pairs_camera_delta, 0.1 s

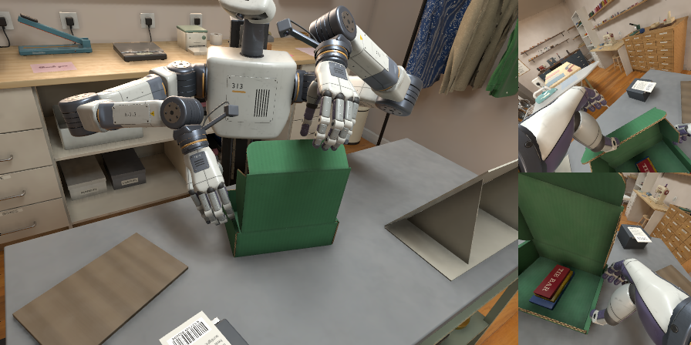R -74 72 758, 28 75 60, 20 56 -80, 66, tips 16 5 124, 21 85 125, 4 86 125, -13 88 122, -27 89 109. L 98 -69 622, -28 92 28, -19 -34 92, 70, tips 15 -4 124, 21 -89 125, 3 -89 125, -12 -90 122, -27 -91 108. Base. Camera 562, 10 -84 -54

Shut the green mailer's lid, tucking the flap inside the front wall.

R: position x=+2 y=+15 z=+10 rotation rx=-0.1 ry=-0.1 rz=+0.6 grip=-3 thumb thumb_x=+0 thumb_y=+3 thumb_z=+1 index index_x=+0 index_y=+1 index_z=+0 middle middle_x=+0 middle_y=+0 middle_z=+0 ring ring_x=+0 ring_y=+0 ring_z=+0 little little_x=+0 little_y=-1 little_z=+0 | L: position x=+2 y=+12 z=-17 rotation rx=+6.6 ry=-0.6 rz=+1.6 grip=+1 thumb thumb_x=+0 thumb_y=+0 thumb_z=+0 index index_x=+0 index_y=+0 index_z=+0 middle middle_x=+0 middle_y=+0 middle_z=+0 ring ring_x=+0 ring_y=+0 ring_z=+0 little little_x=+0 little_y=+0 little_z=+0 | base forward=+0 left=+0 turn_left=+0.0
